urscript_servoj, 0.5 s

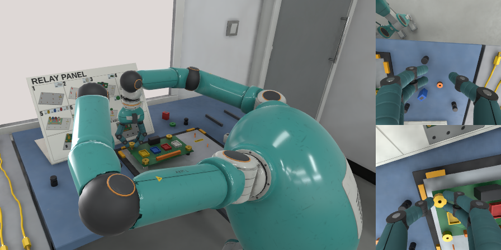R joints 121 37 -68 86 95 -98 -156, 513 19 52, 0 1 -100, -62 -79 -1, 13, tips 0 -15 144, 12 15 146, -12 14 146. L joints 120 99 -69 120 112 -97 -69, 420 310 116, 1 -1 -100, 50 87 0, 37, tips 0 27 145, 12 -26 147, -12 -26 147. Torso joints 355. Base. Camera -17 804 623, 33 -82 -46, -91 -41 8
servoj([2.1042, 0.6382, -1.1826, 1.4988, 1.6519, -1.7116, -2.7141]) # right
rq_move(230) # right
set_thumb([0.000, -0.015, 0.144]) # right
set_index([0.012, 0.015, 0.146]) # right
set_middle([-0.012, 0.014, 0.146]) # right
servoj([2.0953, 1.7263, -1.2065, 2.0910, 1.9561, -1.7013, -1.2073]) # left
rq_move(181) # left
set_thumb([0.000, 0.027, 0.145]) # left
set_index([0.012, -0.026, 0.147]) # left
set_middle([-0.012, -0.026, 0.147]) # left
set_torso([0.355])
set_base([0.000, 0.000, 0.0000])

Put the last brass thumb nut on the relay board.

servoj([2.0929, 0.6372, -1.1861, 1.5049, 1.6422, -1.7032, -2.7115]) # right
rq_move(255) # right
set_thumb([0.000, 0.005, 0.135]) # right
set_index([0.012, -0.002, 0.139]) # right
set_middle([-0.012, -0.002, 0.139]) # right
set_thumb([0.000, 0.028, 0.145]) # left
set_index([0.012, -0.027, 0.147]) # left
